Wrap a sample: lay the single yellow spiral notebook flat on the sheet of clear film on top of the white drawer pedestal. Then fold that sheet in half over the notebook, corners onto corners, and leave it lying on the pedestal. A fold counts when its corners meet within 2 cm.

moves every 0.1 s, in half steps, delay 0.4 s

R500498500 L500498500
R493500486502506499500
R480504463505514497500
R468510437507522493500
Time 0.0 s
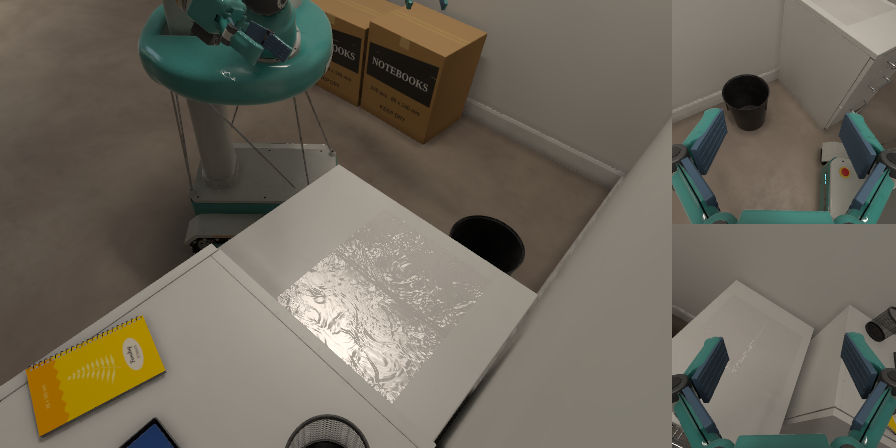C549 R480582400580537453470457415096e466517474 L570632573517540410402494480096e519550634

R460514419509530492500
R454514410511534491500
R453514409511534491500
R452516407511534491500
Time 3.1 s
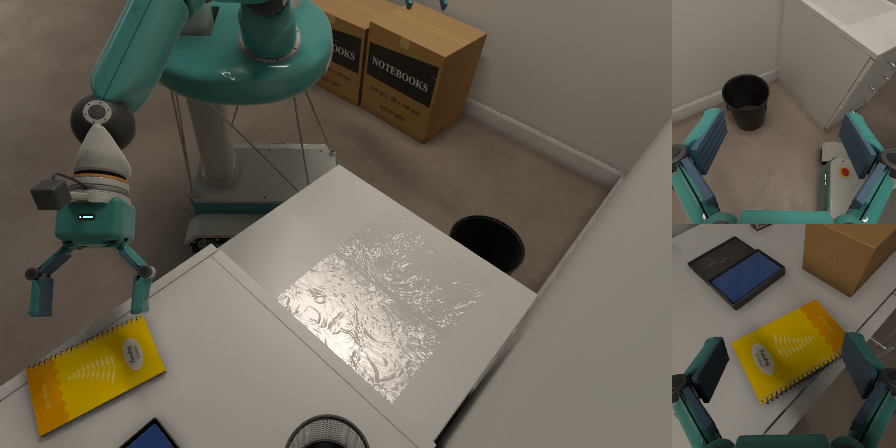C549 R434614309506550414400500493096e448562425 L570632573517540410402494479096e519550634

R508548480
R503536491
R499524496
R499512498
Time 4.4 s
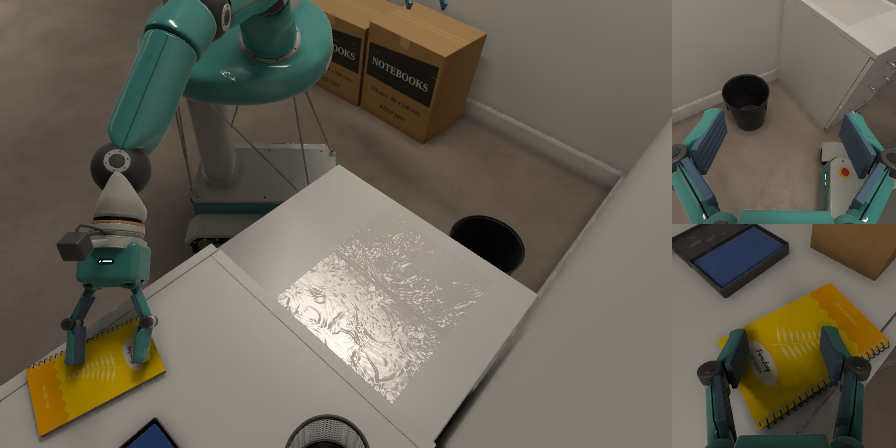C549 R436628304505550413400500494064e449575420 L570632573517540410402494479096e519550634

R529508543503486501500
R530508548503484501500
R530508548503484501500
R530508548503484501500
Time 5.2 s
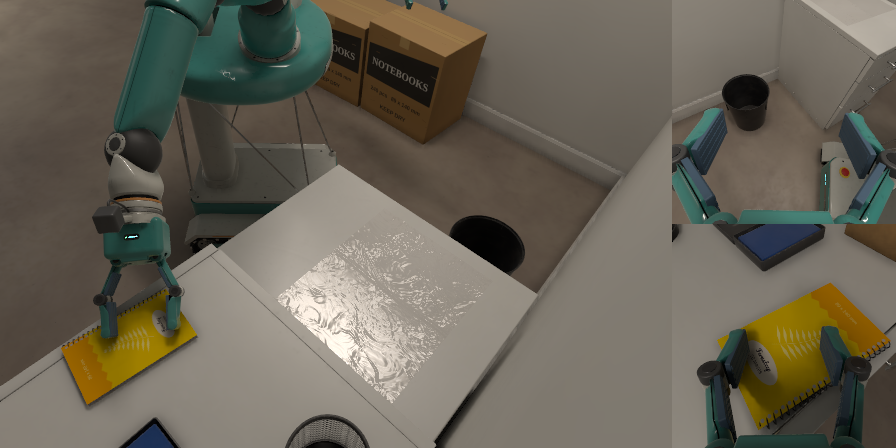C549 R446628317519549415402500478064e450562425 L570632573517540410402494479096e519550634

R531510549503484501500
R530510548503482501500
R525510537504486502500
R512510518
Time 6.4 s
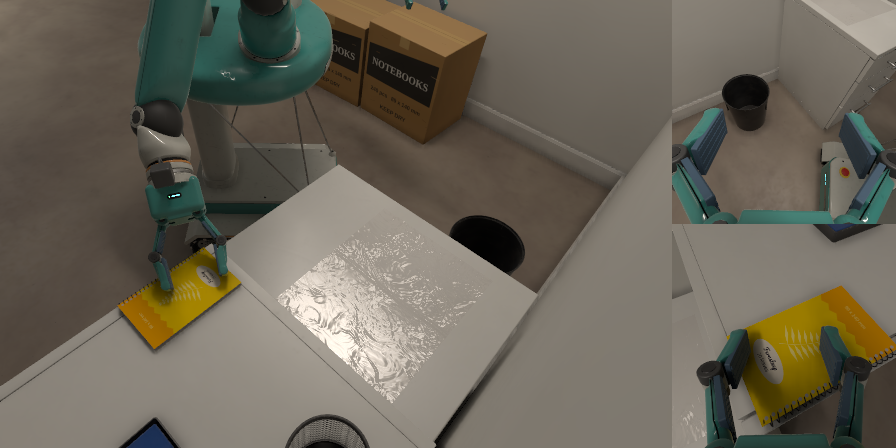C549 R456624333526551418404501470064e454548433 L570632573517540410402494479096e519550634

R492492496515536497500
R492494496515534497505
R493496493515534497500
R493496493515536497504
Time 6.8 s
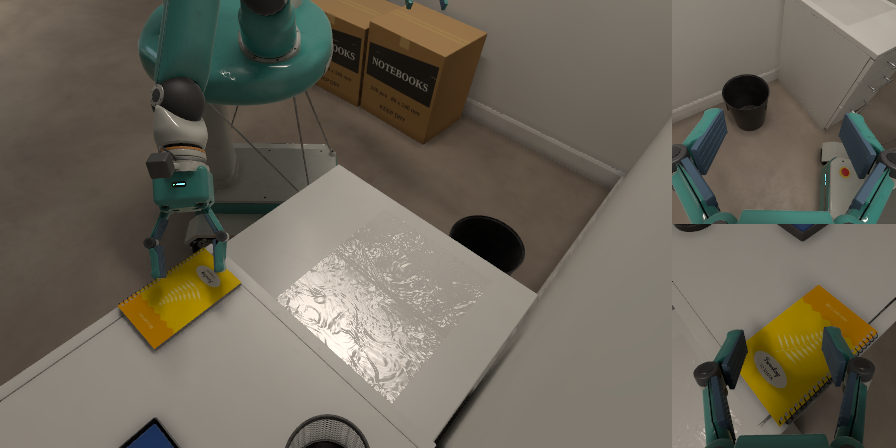C549 R455622332505560420400505497076e459544435 L570632573517540410402494479096e519550634

R493496493513536498500
R491496494512536499505
R491498494513536498500
R491498494515536497505
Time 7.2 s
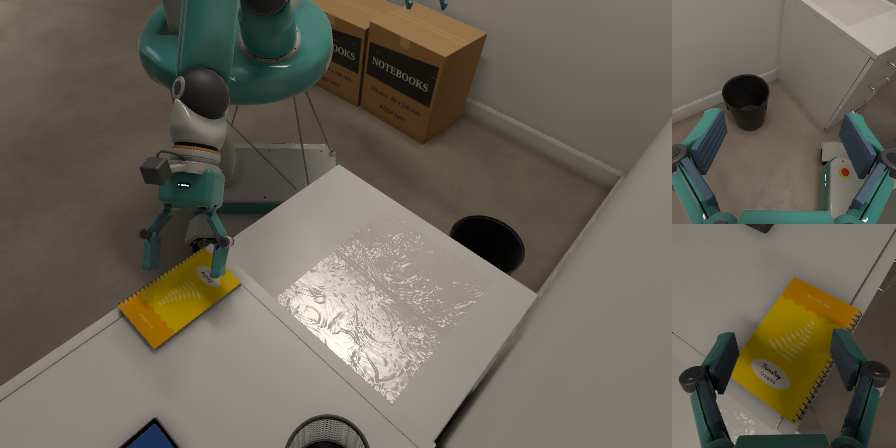C549 R453621331487568428403506524084e462544435 L570632573517540410402494479096e519550634

R492498496517536496500
R493498497517534496503
R495498496516530494500
R496500498514526496500
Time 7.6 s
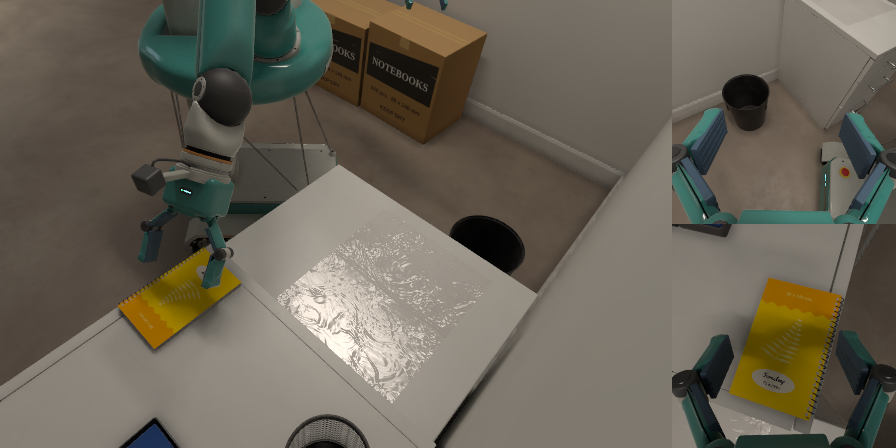C549 R452621329470576442413504550093e466549431 L570632573517540410402494479096e519550634

R497500499509516496500
hold
hold
hold
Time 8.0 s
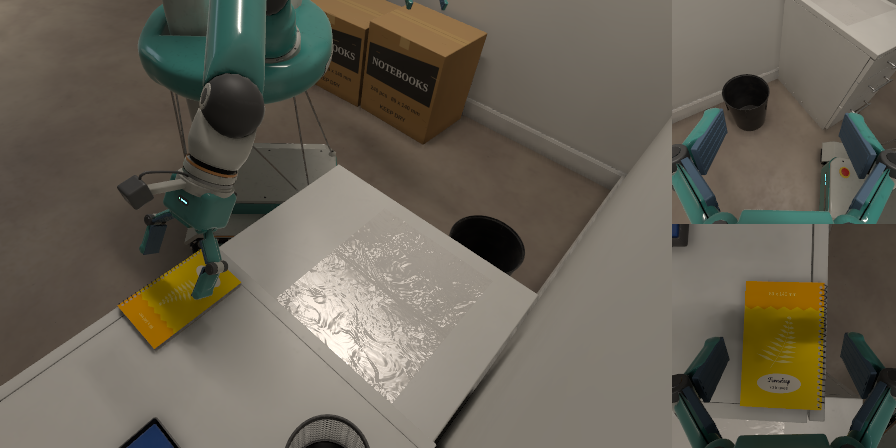C549 R451621329463582457425501566095e468560425 L570632573517540410402494479096e519550634

R494514492
R492532484
R494540487
R497534495
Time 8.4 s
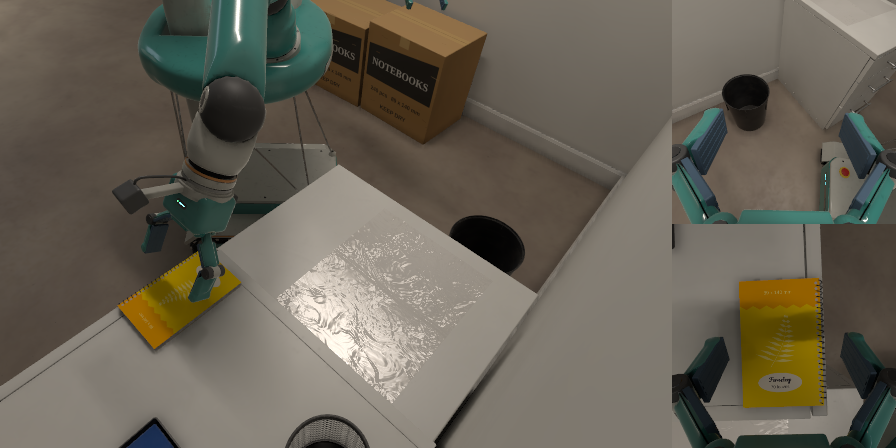C549 R451621329462583459427500568095e468562424 L570632573517540410402494479096e519550634

R497524499
R498520501
R500512500
hold
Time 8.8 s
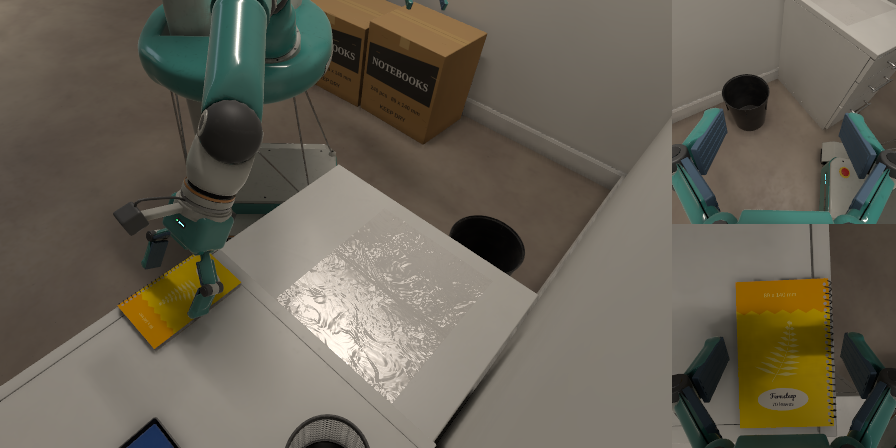C549 R450629327462583459426500568095e467568421 L570632573517540410402494479096e519550634

R500496500
hold
R500498500500500500489
hold
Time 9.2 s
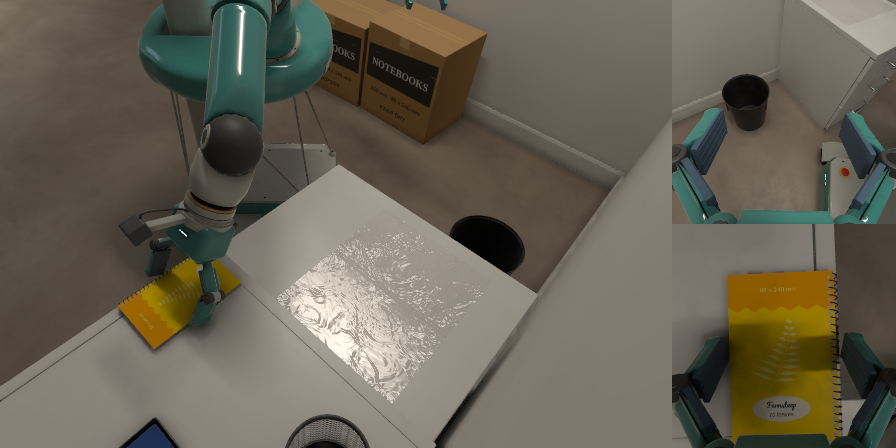C549 R450632327462583459426500568095e467569421 L570632573517540410402494479096e519550634

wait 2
R497498499
hold
R497494499
R498474501496500505490
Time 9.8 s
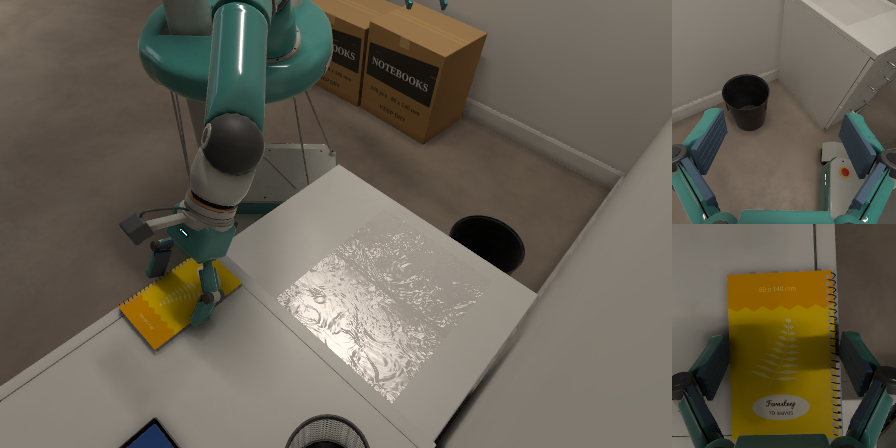C549 R450632327462583459426500568092e467569421 L570632573517540410402494479096e519550634

R503452501492498510500
R518446505489490512500
R533454507487480513500
R544470509488472511500
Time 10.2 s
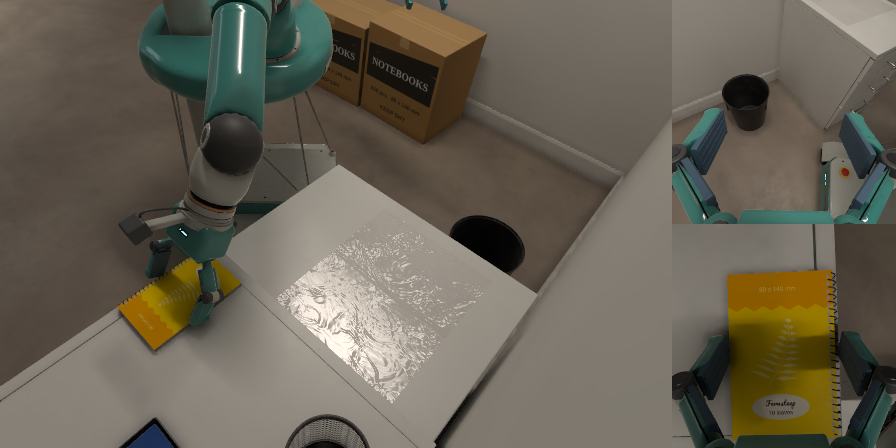C549 R449630327461582458426500568091e468568422 L570632573517540410402494479096e519550634

R548484511487468506500
R549494513489466505500
R551498514491464504500
R552498513493464500500
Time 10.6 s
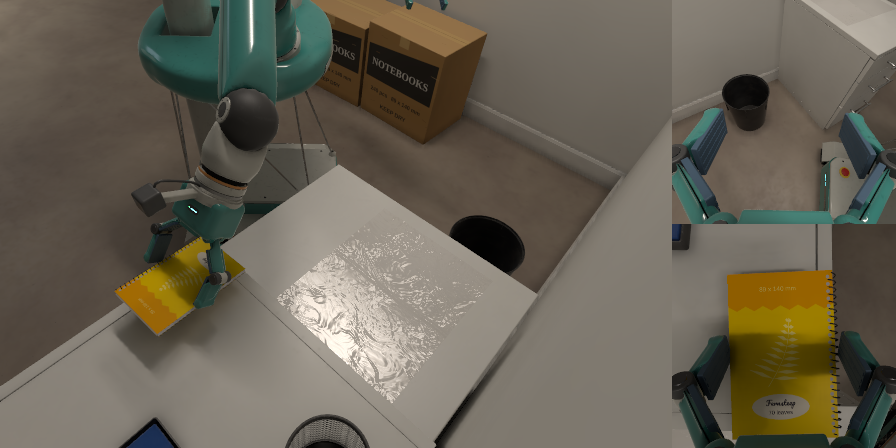C549 R455621328460575447420499560091e470555428 L570632573517540410402494479096e519550634

R552498513494464499500
R552498513494464499500
R552498513496464498500
R553498515499464498500
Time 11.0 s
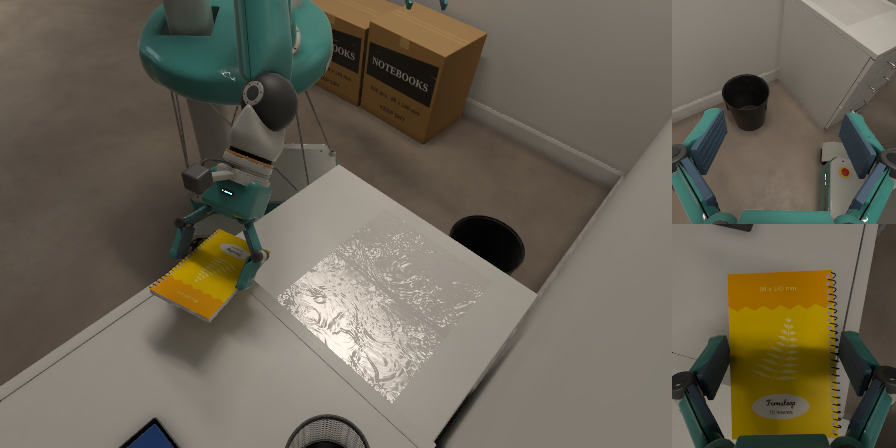C549 R467620331475568431406500533091e471546433 L570632573517540410402494479096e519550634

R554498516500464500500
R557498517499464503500
R560496518501464504500
R562498516501464504500
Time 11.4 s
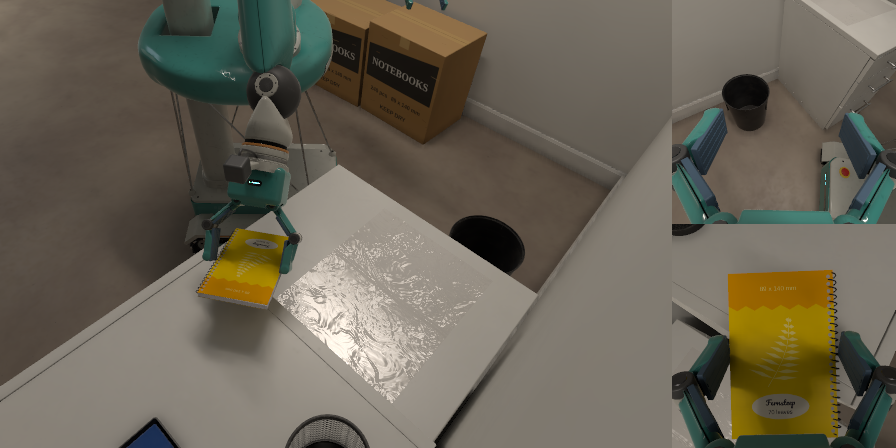C549 R478620333493566425401501510091e471542437 L570632573517540410402494479096e519550634

R562500516501464504500
R560502518498466504500
R560504518498466504500
R560512518498464504500
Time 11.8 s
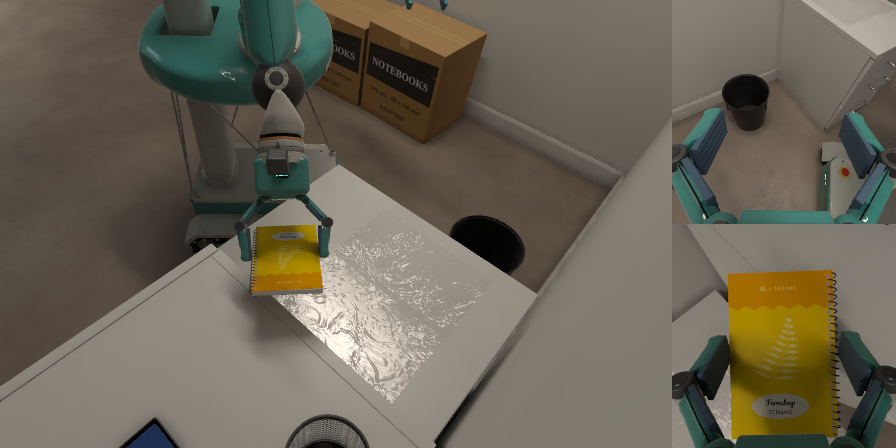C549 R492620338514566427402498479091e471540438 L570632573517540410402494479096e519550634

R559522516499464503500
R556534515502464503500
R552548516507466503500
R541564514509470503500
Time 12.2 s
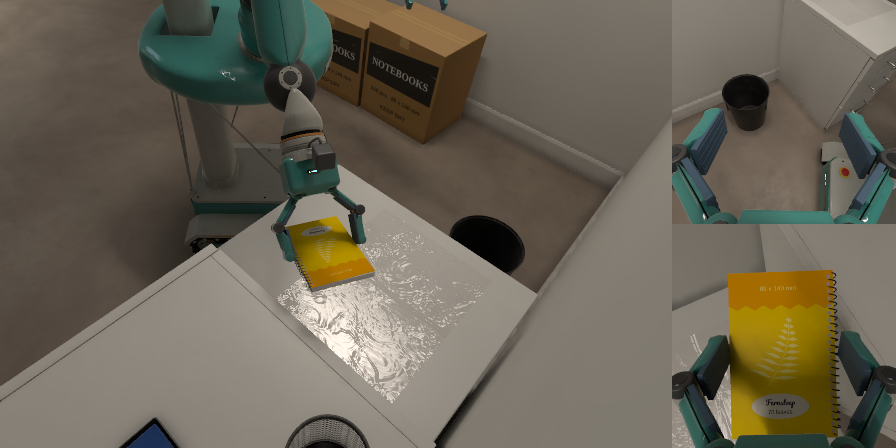C549 R506622342531566432411494454091e473541438 L570632573517540410402494479096e519550634

R527576508512476504500
R515584504512486504500
R504588502513492505500
R499588503512496507500
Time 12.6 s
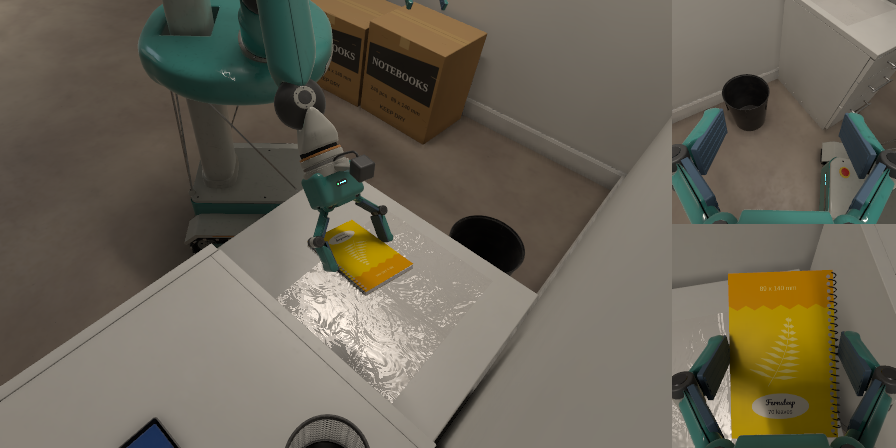C549 R517633345545570445426495433091e475548433 L570632573517540410402494479096e519550634

R498586501510498508500
R500586500509500506500
R500584500509500506500
R498576501507498507500
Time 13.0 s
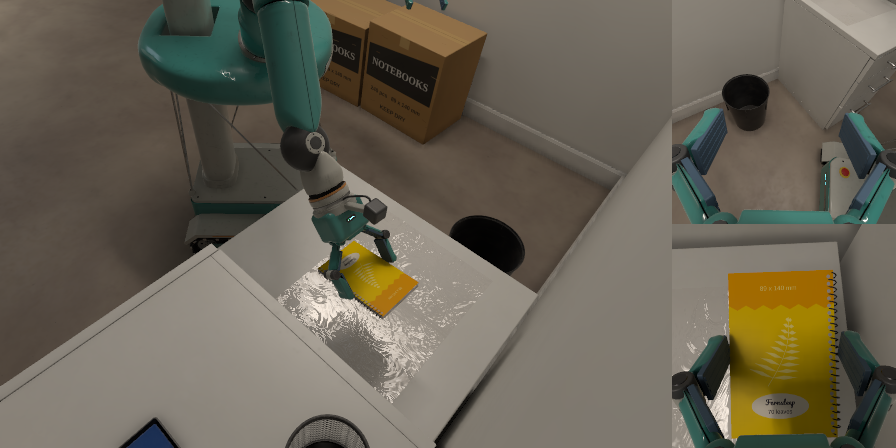C549 R519650346546576455432498427091e477562425 L570632573517540410402494479096e519550634

R498560501505498504500
R498532501
R497506499501502502500
hold
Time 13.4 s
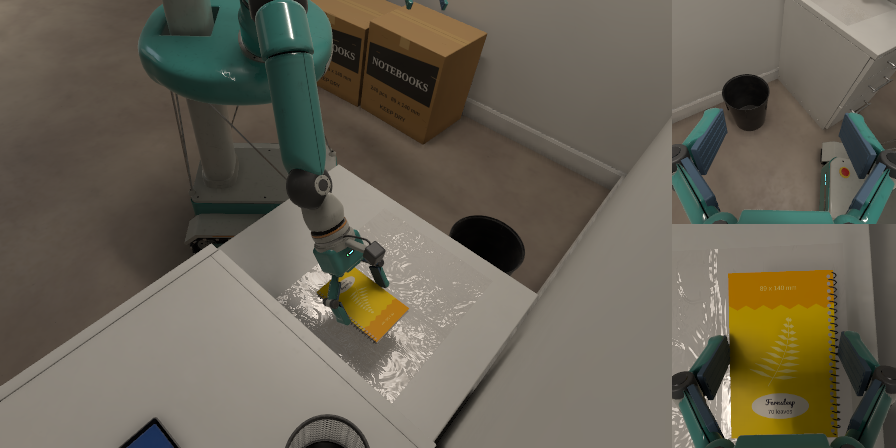C549 R519671346542582462433500426091e479576421 L570632573517540410402494479096e519550634

R500496500
R500502500
R499520498
R496536498
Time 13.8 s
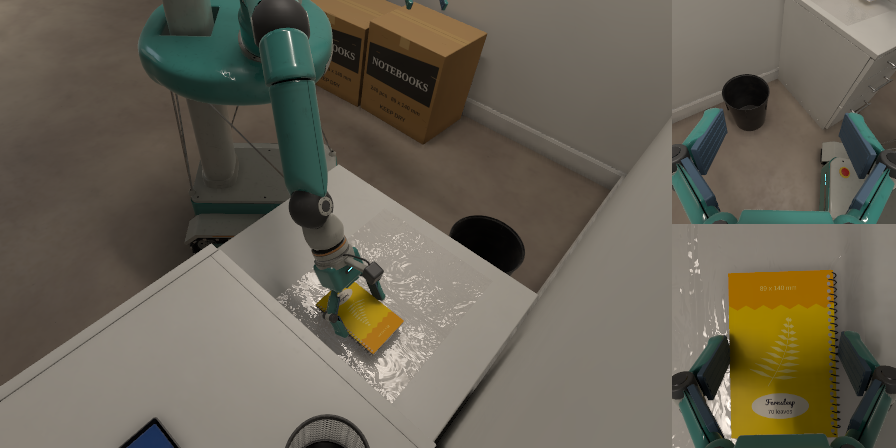C549 R519676346541583463432500426091e480580420 L570632573517540410402494479096e519550634

R497530499
R500512500
R504506507
R512506514
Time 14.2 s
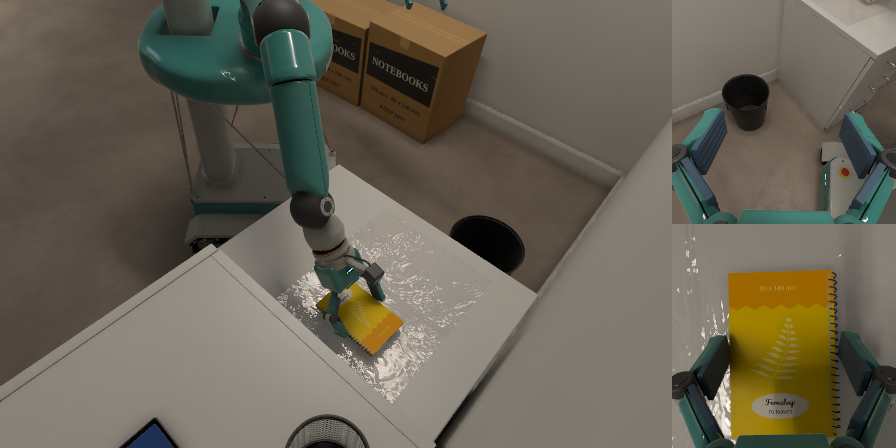C549 R519679346541583463432500426091e480584419 L570632573517540410402494479096e519550634

R526506528
R536506539
R539506544500500500500
R539506544
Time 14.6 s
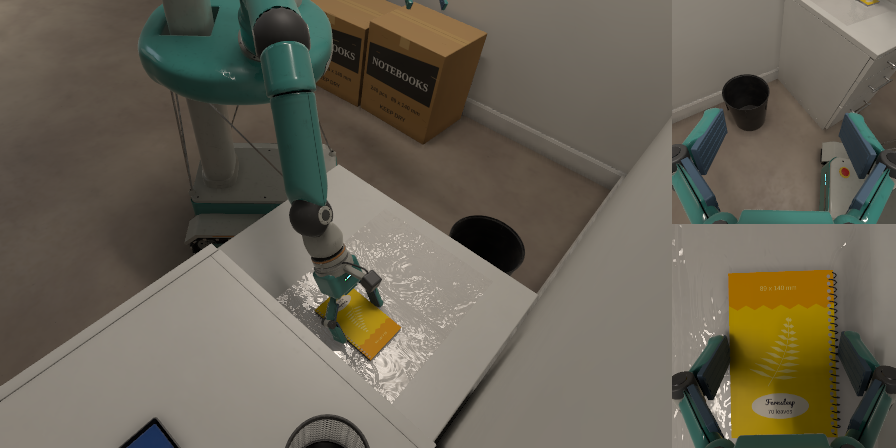C549 R519681347541583462432500426091e481584419 L570632573517540410402494479096e519550634

R527506533
R516504520
R509504511
hold
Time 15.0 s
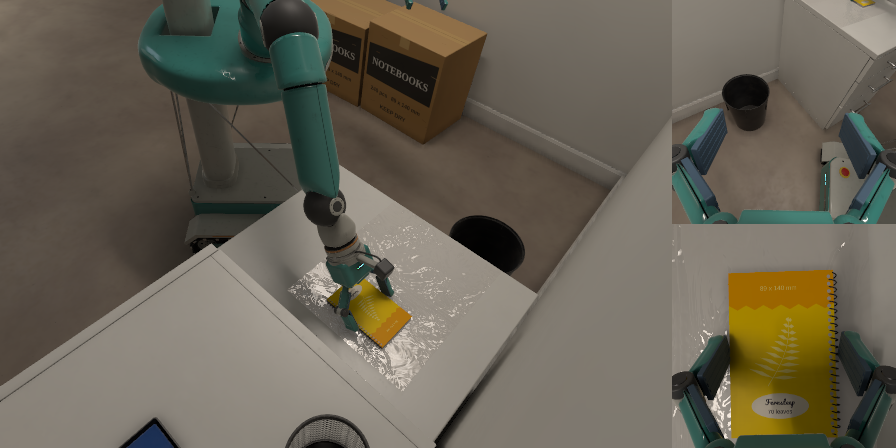C549 R526681354541583462432500427091e485579421 L570632573517540410402494479096e519550634

hold
hold
R500498500500500500510
hold
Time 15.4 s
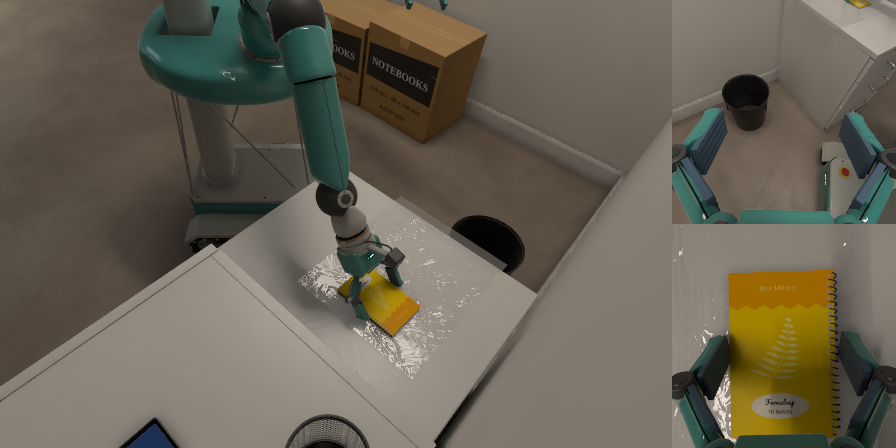C549 R529681358541583462432500427091e486578422 L570632573517540410402494479096e519550634

hold
hold
R500490500
R500476500
R511468512497498507500
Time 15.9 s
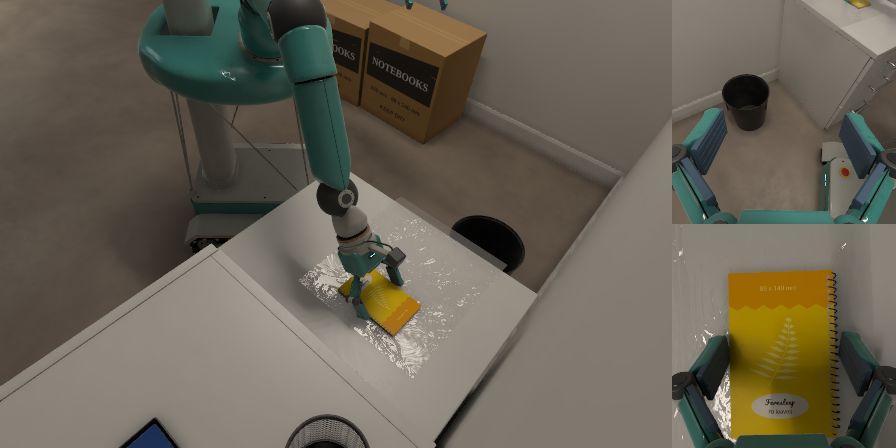C549 R529681358541583462432500427096e486578422 L570632573517540410402494479096e519550634

R530468533492498520500
R546472554486500529500
R556474566481502532500
R561480572480502531496
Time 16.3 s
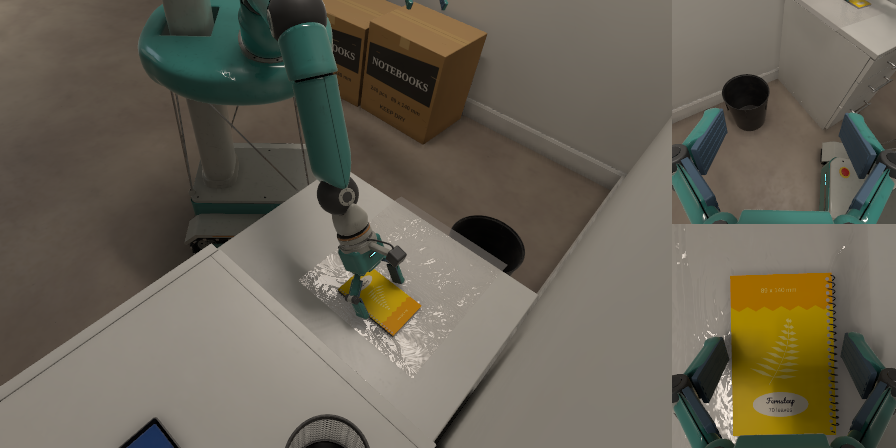C549 R530678359540583461433498426096e487574423 L570632573517540410402494479096e519550634

R565488575477502527500
R566492576476502526494
R567492578474502522500
R567490578472500519500
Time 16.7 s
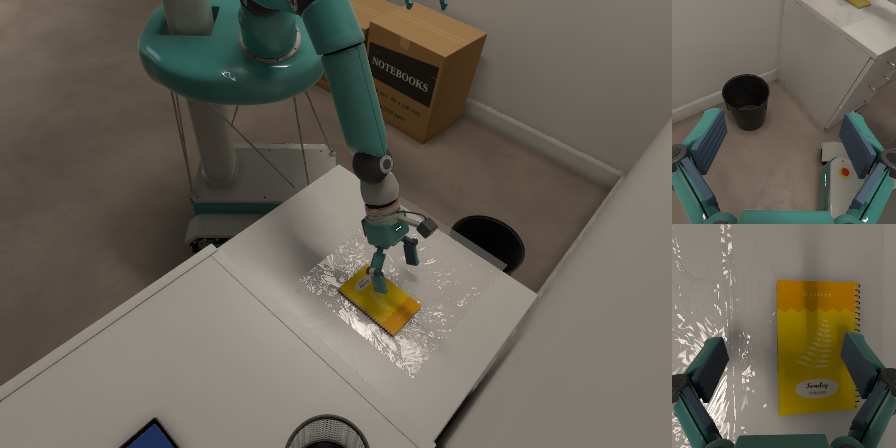C549 R542672372521584450435474428096e499566431 L570632573517540410402494479096e519550634

R567490575471496517500
R567490575471494515495
R567490575470492513500
R559498566468492514500
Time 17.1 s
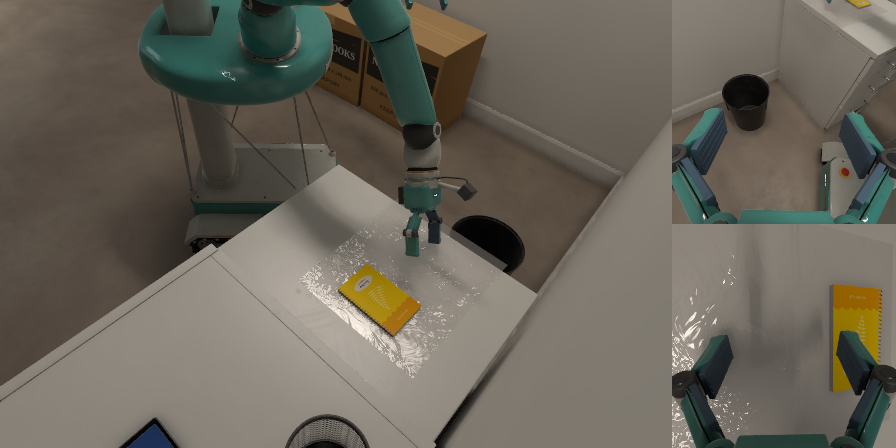C549 R557671389507575434441450437090e515567441 L570632573517540410402494479096e519550634

R543510550471494517500
R523524528473496521500
R502536503477500520500
R487538487484504516500
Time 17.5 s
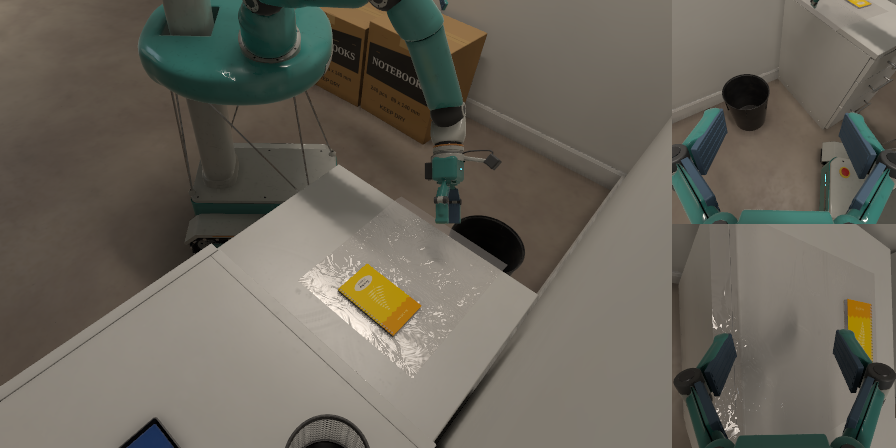C549 R570669404504561421450433446085e530575454 L570632573517540410402494479096e519550634

R479530480492504510500
R483516485498502504500
hold
R499500498
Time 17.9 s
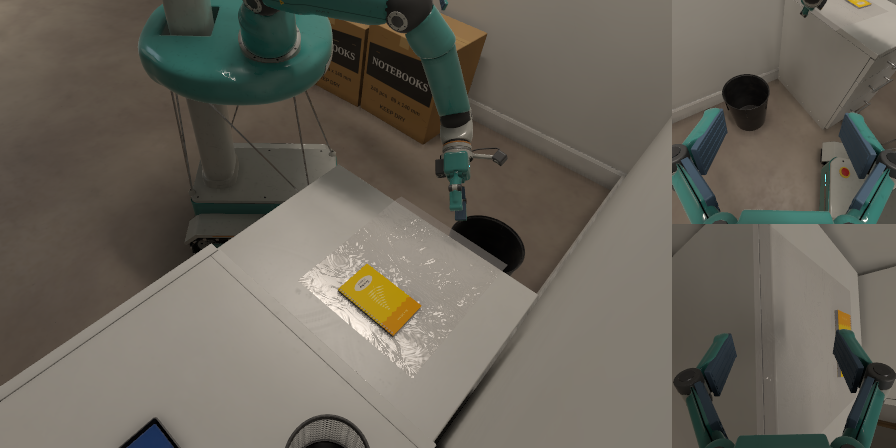C549 R573677408496544410462416460085e536591459 L570632573517540410402494479096e519550634

R500498500
hold
R496496501500500500478
R492496503
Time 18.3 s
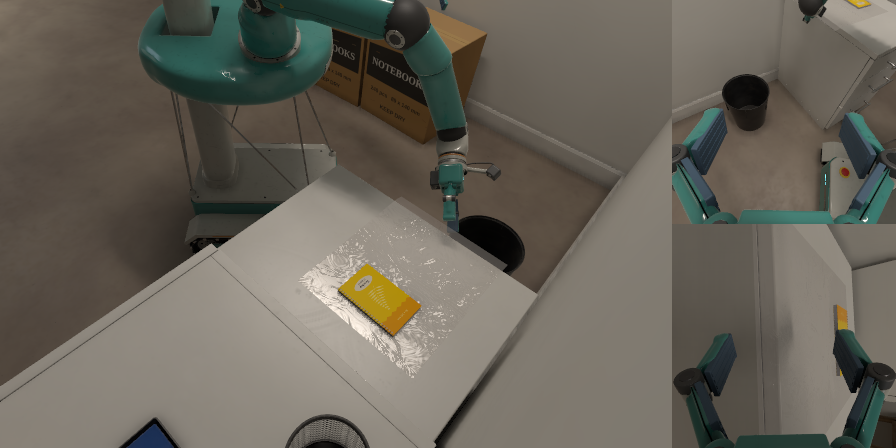C549 R571679406495543410464415462085e536593458 L570632573517540410402494479096e519550634

R492496506500500500460
R495498503500500500460
R498498501500500500460
R499498498500500500460
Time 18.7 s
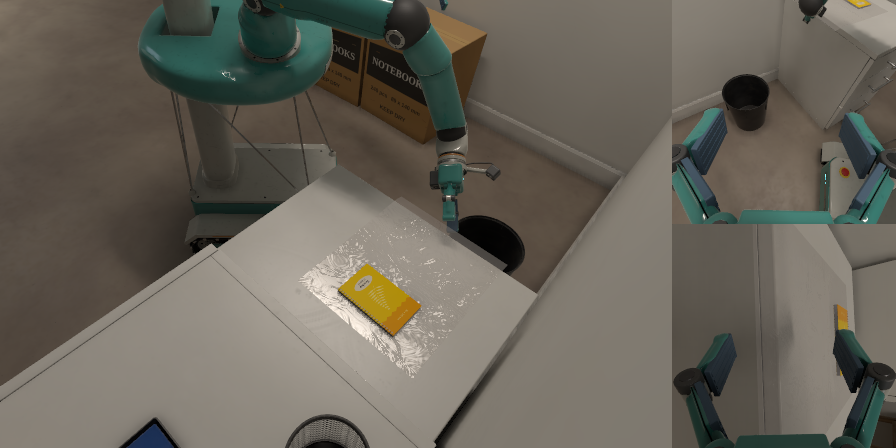C549 R570679406495543410464415462079e535593458 L570632573517540410402494479096e519550634

R500496500500500500461
hold
hold
hold
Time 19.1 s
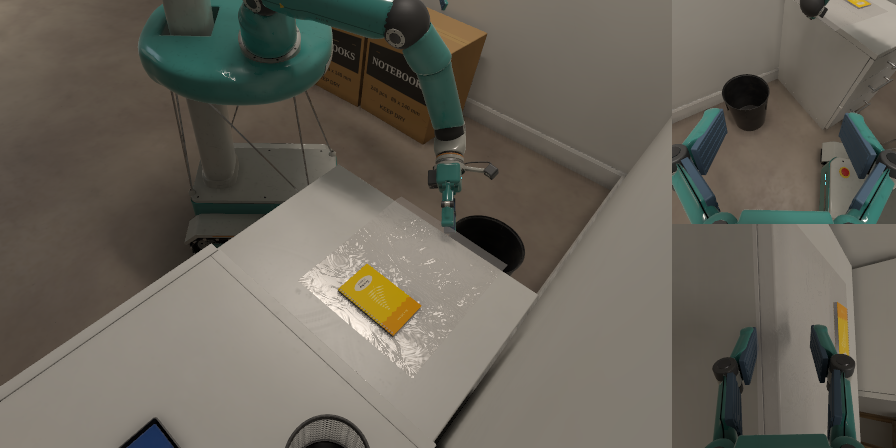C549 R570679406495543410464415462025e535593458 L570632573517540410402494479096e519550634

R499496498500500500494
R499494498
R495482496505500497500
R489464491512500489500
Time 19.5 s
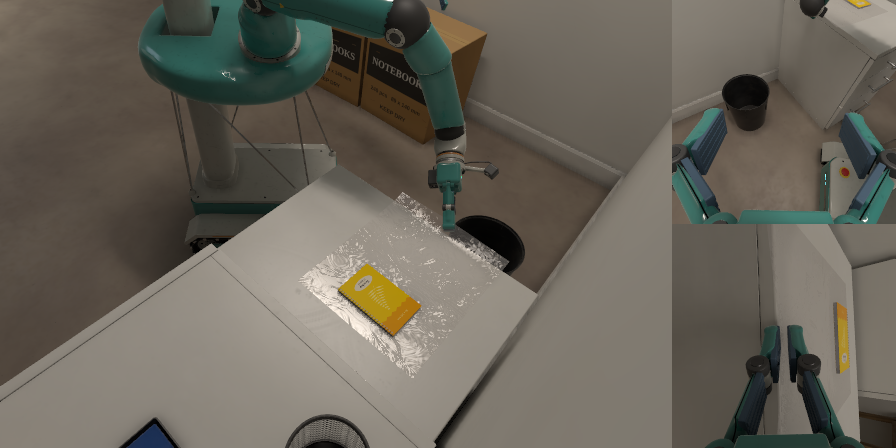C549 R570679407495543410464415462005e536592458 L570632573517540410402494479096e519550634

R483448482518498481500
R477438477523498477500
R471436471525498476500
R467438465527500475500
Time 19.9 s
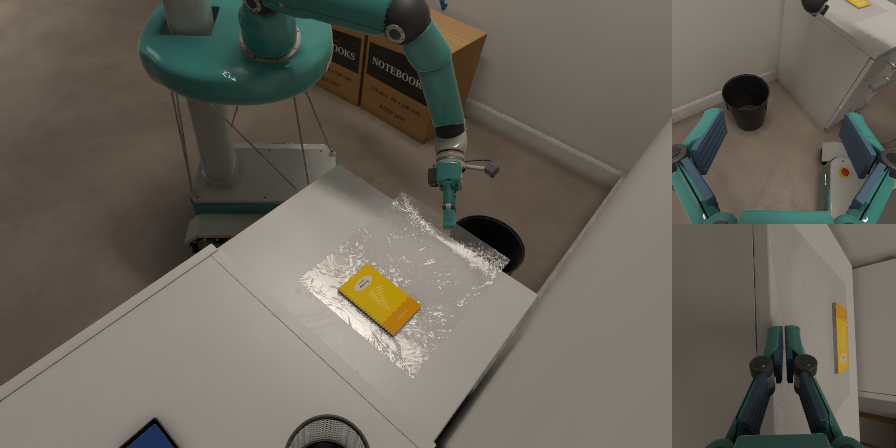C549 R569676405496547412461418458001e534586456 L570632573516540410402494480096e519550634

R460442459528500477500
R457446454526500478500
R452450450526500478500
R450454447527500475500
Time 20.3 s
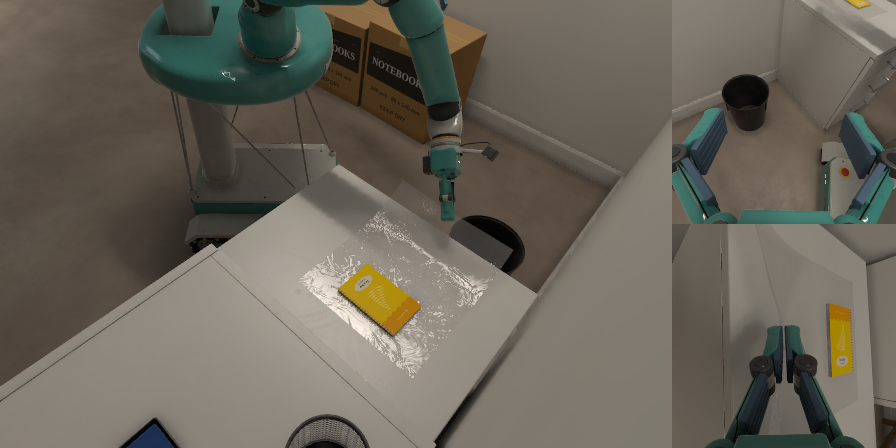C549 R563663399507562422448435444001e521565449 L570632573516540410402494480096e519550634

R448460444527500475500
R445468443527500475500
R445476440525498476500
R444484439525498476500
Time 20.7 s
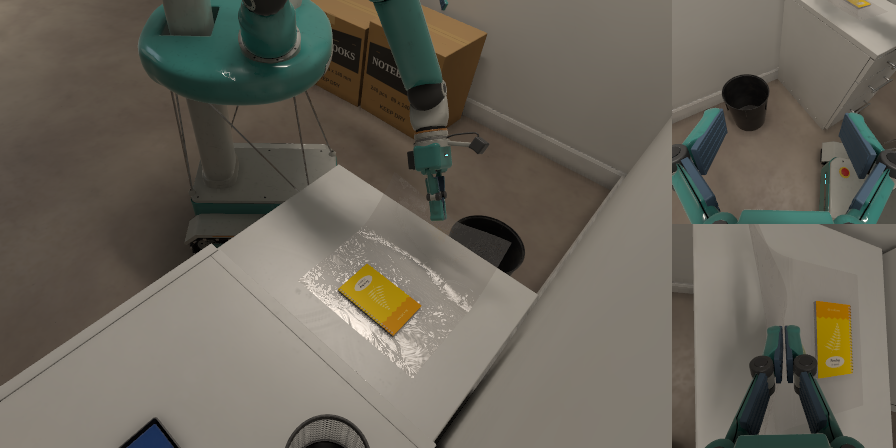C549 R553652388520574435439458433001e504550443 L570632573516540410402494480096e519550634

R442496438527500475500
R439504435527500475500
R439512435524500474500
R441518434523500473500
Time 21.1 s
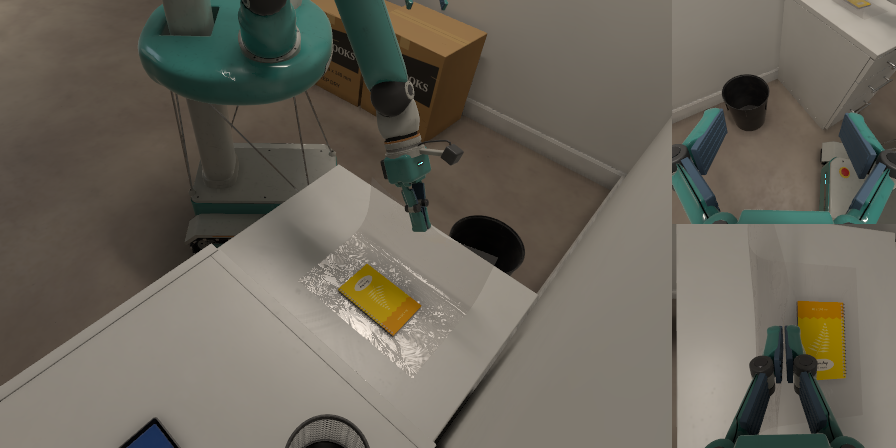C549 R541647375534580451434483427001e490546439 L570632573516540410402494480096e519550634

R443528437524500474500
R445542440525500476500
R452550450522500478500
R465552463517500482500
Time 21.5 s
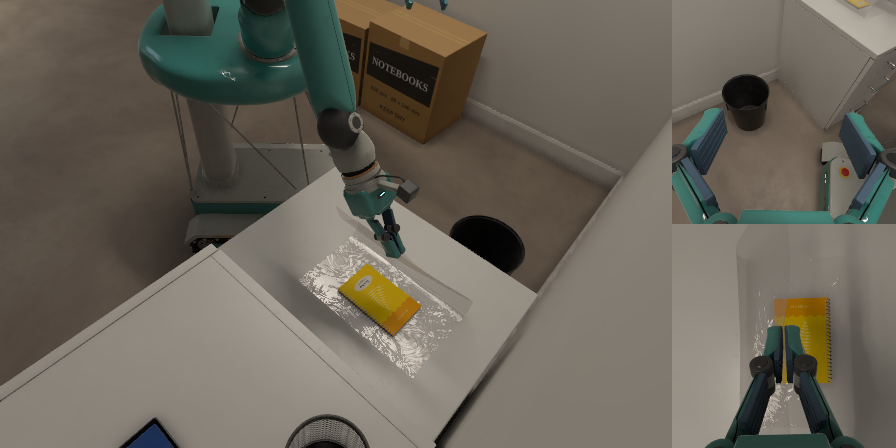C549 R526650359551580468433514427001e480554430 L570632573516540410402494480096e519550634

R480552477514500488500
R491552489512500492500
R498550497508500494500
R503544501505500497500
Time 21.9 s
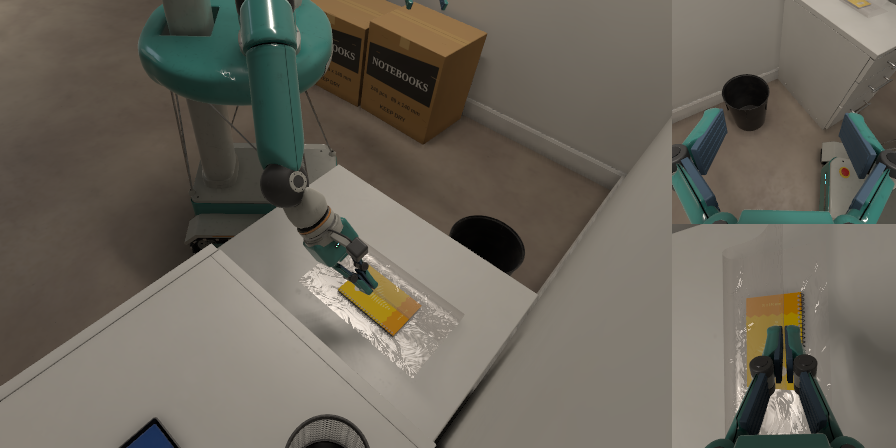C549 R517662349562576481437534431001e473575420 L570632573517540410402494480096e519550634

R504530502
R501512502502500499500
hold
hold
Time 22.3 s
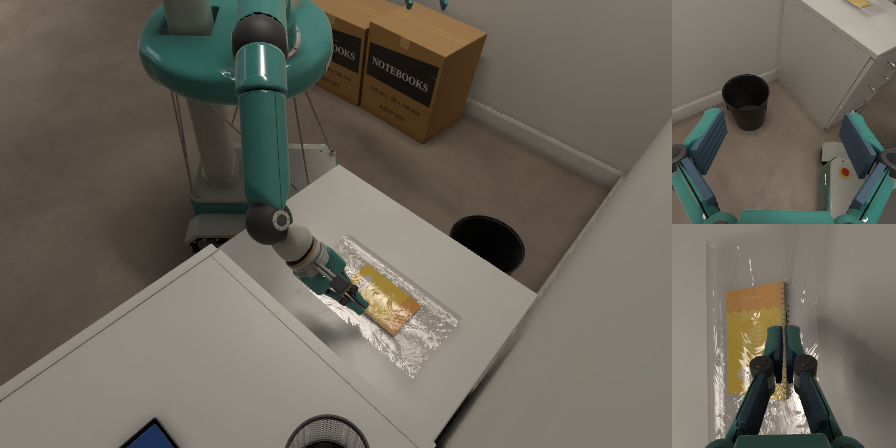C549 R517673349565575485438540433001e472589417 L570632573517540410402494479096e519550634

hold
hold
R499496498500498500512
R497496495500500500523
